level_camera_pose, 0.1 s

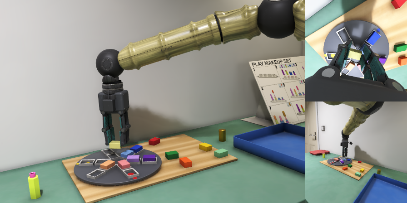R -125 289 884, 1 100 -2, 97 -2 -26, 35. Camera 371, -1 20 98, 100 5 0
R469572471501600498597498474035

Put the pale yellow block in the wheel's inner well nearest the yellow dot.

R461573465500600499599500488025
